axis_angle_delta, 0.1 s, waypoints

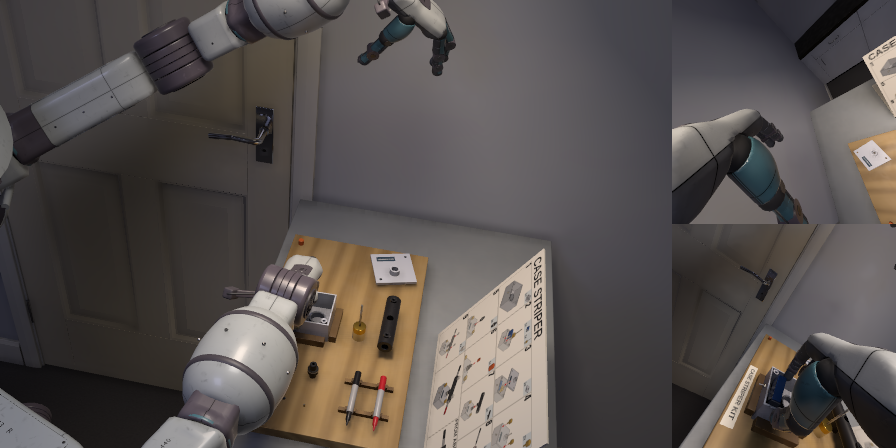R 732 -24 81, 10 22 -97, 42 88 24, 33, tips 21 22 153, 21 96 154, 9 56 78. L 939 195 478, -16 34 -93, -99 -4 15, 119, tips 21 14 152, 30 -130 154, 6 -130 154. Base. Camera 548 -1090 1157, 17 76 -63, 98 -17 6

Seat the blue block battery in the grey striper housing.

right rotation: 0.88 -0.44 0.14 2.3; gripper: 1.8; thumb: 0.3 4.0 -1.1; index: 0.6 -3.8 -1.0; middle: 0.0 0.0 0.0
left position: 0.0 0.1 -0.1; rotation: -0.98 -0.09 -0.18 0.7; thumb: 0.0 0.0 0.0
base: 0.0 0.0 0.0
